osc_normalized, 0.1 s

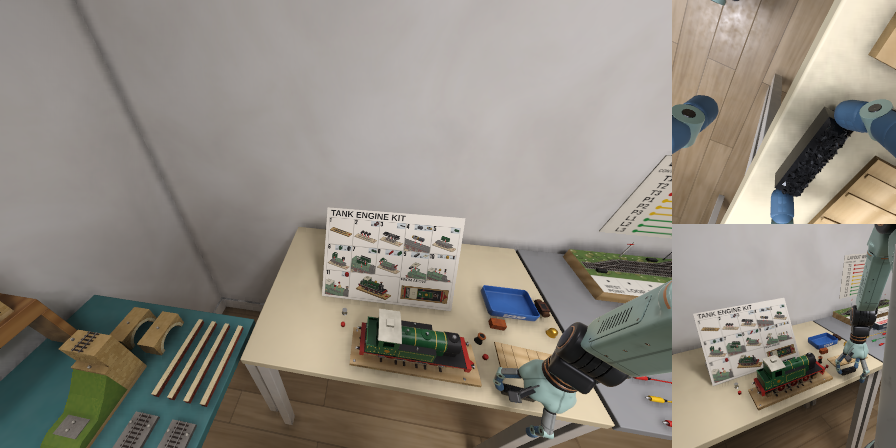R 312 -180 31, 0 -1 -100, 100 -8 0, 84, tips 0 -56 146, 41 22 147, -42 22 147. Base. Camera 59 223 716, 77 12 -63, 16 -99 0

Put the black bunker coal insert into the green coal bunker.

[0.013, 0.066, 0.081, -0.001, 0.000, -0.066, 0.03, 0.000, 0.000, 0.000, 0.000, 0.000, 0.000, 0.000, 0.000, 0.000, 0.000, 0.000, 0.000]
